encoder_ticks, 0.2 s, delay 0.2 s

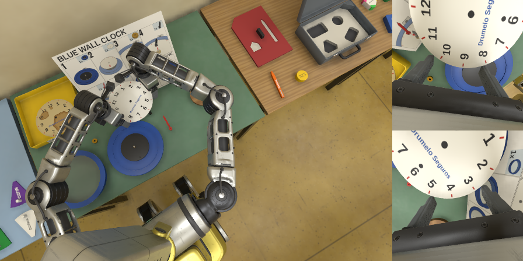R joints 88 39 -73 73 -92 102 -62, 538 -244 130, 0 10 -100, 100 10 1, 90. L joints 92 -4 -78 60 -94 96 -5, 498 -78 129, 3 -9 -100, -93 -37 0, 90. Torso joints 317. Base. Camera 114 -180 961, 19 -14 -97, -58 -81 0
3048,2496,1219,2877,1006,3206,1341,90,3092,2006,1159,2727,980,3139,1991,90,317,0,0,2048

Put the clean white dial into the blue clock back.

3035,2516,1225,2937,1018,3198,1404,89,3082,2036,1162,2778,982,3134,1989,90,317,0,0,2048
